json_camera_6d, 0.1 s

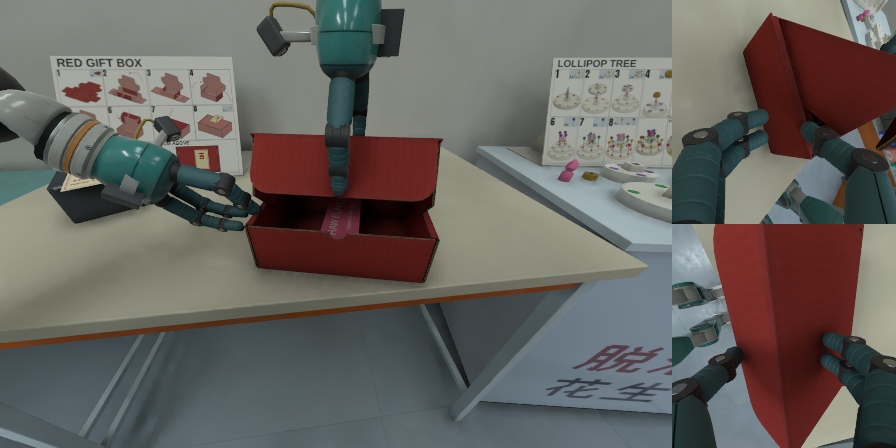R 11 -76 270, 0 79 61, 15 -61 78, 77, tips 0 -49 146, 12 45 147, -12 45 147. L -134 -16 318, 72 37 59, 69 -27 -67, 31, tips 0 25 145, 12 -23 147, -12 -23 147. Base. Head 0 35. Camera 242, 0 -82 -57
{"right": {"position": [0.011, -0.076, 0.270], "rotation": [-0.988, -0.091, 0.123, 0.153, -0.608, 0.779], "gripper": 0.077, "thumb": [0.000, -0.049, 0.146], "index": [0.012, 0.045, 0.147], "middle": [-0.012, 0.045, 0.147]}, "left": {"position": [-0.134, -0.016, 0.318], "rotation": [0.092, -0.889, 0.449, 0.687, -0.269, -0.675], "gripper": 0.031, "thumb": [0.000, 0.025, 0.145], "index": [0.012, -0.023, 0.147], "middle": [-0.012, -0.023, 0.147]}, "base": [0.000, 0.000, 0.000], "head": [-0.001, 0.610]}

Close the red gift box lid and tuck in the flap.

{"right": {"position": [0.012, -0.069, 0.286], "rotation": [-0.988, -0.092, 0.123, 0.154, -0.608, 0.779], "gripper": 0.074, "thumb": [0.000, -0.046, 0.145], "index": [0.012, 0.046, 0.147], "middle": [-0.012, 0.044, 0.147]}, "left": {"position": [-0.134, -0.014, 0.320], "rotation": [0.094, -0.888, 0.451, 0.693, -0.267, -0.670], "gripper": 0.028, "thumb": [0.000, 0.022, 0.145], "index": [0.012, -0.023, 0.147], "middle": [-0.012, -0.024, 0.147]}, "base": [0.000, 0.000, 0.000], "head": [-0.001, 0.610]}
